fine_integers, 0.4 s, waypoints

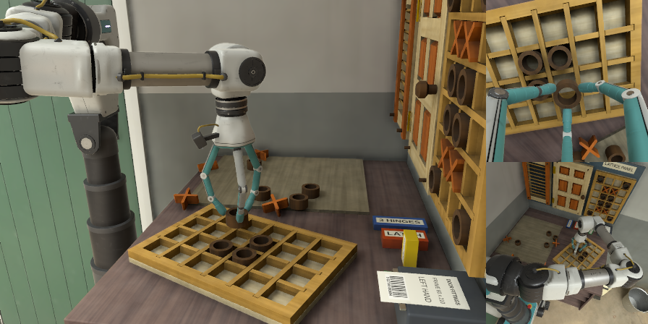R 457 -344 85, 0 1 -100, -37 93 1, 41, tips 0 -26 199, 23 14 199, -23 14 199. Base. Camera 599 -1120 458, -15 93 -32, 99 14 -4
45740,-34363,8520,5883,-30839,-216,4078,0,-2623,19851,2340,1358,19866,-2323,1391,19893,0,0,0

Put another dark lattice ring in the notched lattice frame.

45878,-34837,6894,5904,-30894,-122,2613,0,-1716,19636,1000,649,19484,-1114,662,19526,7,-19,0
